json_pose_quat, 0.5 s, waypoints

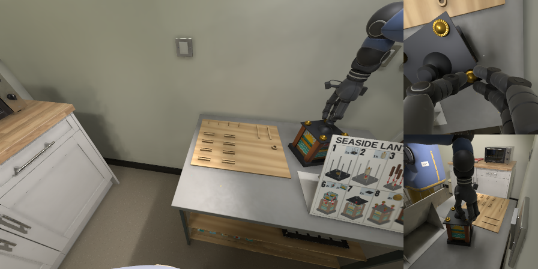R 851 -339 190, 0 0 -100, 99 -12 0, 9, tips 0 -18 176, 15 14 177, -15 15 177. Base. Camera 135 21 611, 70 24 -68, 32 -95 -1
{"arm": {"position": [0.851, -0.339, 0.190], "rotation": [0.001, 0.748, 0.663, -0.002], "gripper": 0.009, "thumb": [0.000, -0.018, 0.176], "index": [0.015, 0.014, 0.177], "middle": [-0.015, 0.015, 0.177]}, "base": [0.000, 0.000, 0.000]}

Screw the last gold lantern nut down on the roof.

{"arm": {"position": [0.852, -0.339, 0.188], "rotation": [0.002, 0.748, 0.664, -0.002], "gripper": 0.025, "thumb": [0.000, -0.025, 0.177], "index": [0.015, 0.024, 0.179], "middle": [-0.015, 0.022, 0.178]}}
